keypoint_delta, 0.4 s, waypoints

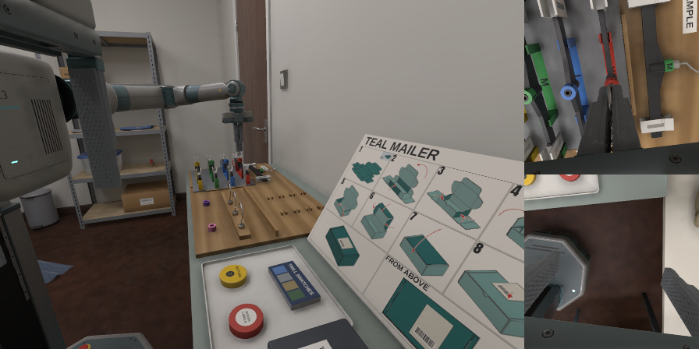R -166 76 188, 0 100 0, 6 0 -100, 128. L -111 213 1121, 0 100 0, 96 0 30, 3. Base. Camera 352, -1 29 96, 100 3 0

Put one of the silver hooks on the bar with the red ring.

R500500500 L500508499496500499504500502 B500500500
